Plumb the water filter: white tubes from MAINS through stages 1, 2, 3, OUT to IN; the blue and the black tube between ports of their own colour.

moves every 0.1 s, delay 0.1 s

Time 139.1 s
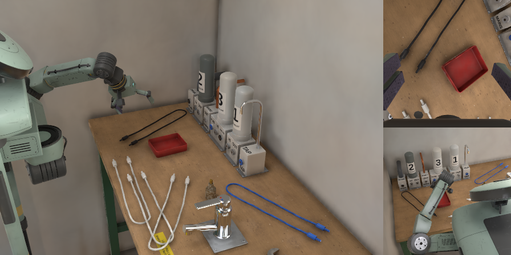C531 R449692618534584542594468487120e347674615

B495483501
B492474501
B491468501
B491465501
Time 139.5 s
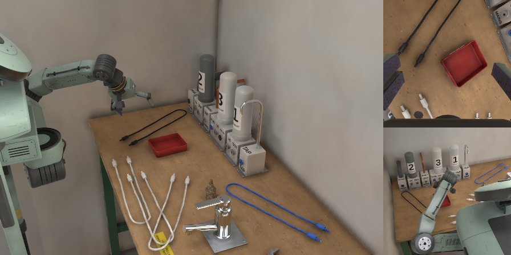C531 R449692612534584542594468487120e347674609

B492468501
B493475501
B496485501
hold
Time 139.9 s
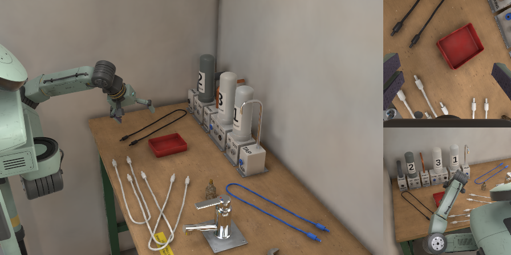C531 R450692598534584542594468487120e349674594

hold
hold
hold
hold
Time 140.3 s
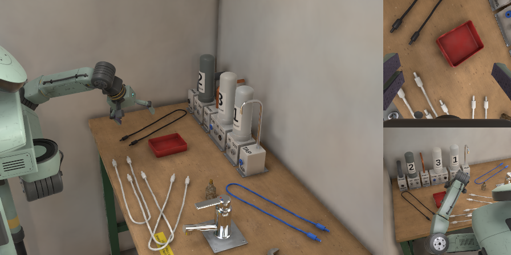C531 R450692598534584542594468487120e349674594

hold
hold
R495506496498498501460
R489512491496496502460
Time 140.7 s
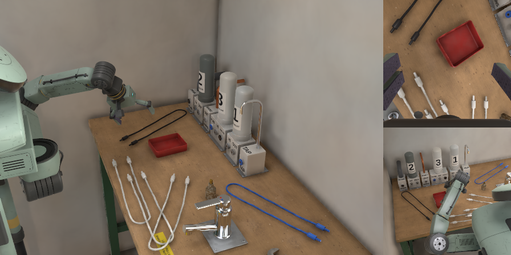C531 R450692598534584542594468487120e349674594

R482521485493492504460
R477528480490489506460
R474532478488487508460e490496494
R473532478488487509460e486483486
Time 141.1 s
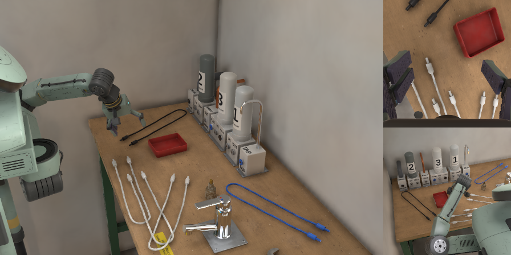C531 R441703590521591534597475505088e345675593

R475529480489487510460e490480487
R478526482489488511467e498485493
R482523484489489511500
R485520487491490510500
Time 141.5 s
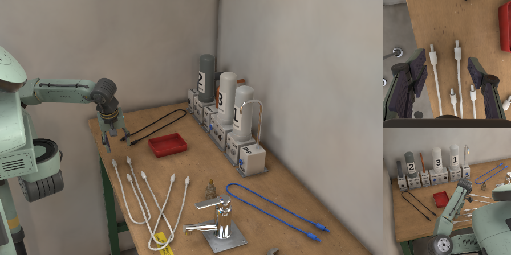C531 R433713583505597524597489523056e343669589

R487516489494493507500
R491511492497497504500
R495506495
hold
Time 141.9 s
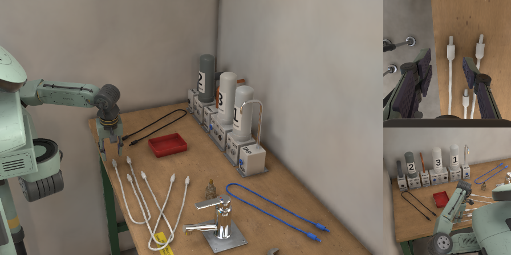C531 R428719579494598517595500531046e344668590

R500500500
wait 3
R503506500500500500484
R505513499
R506518499
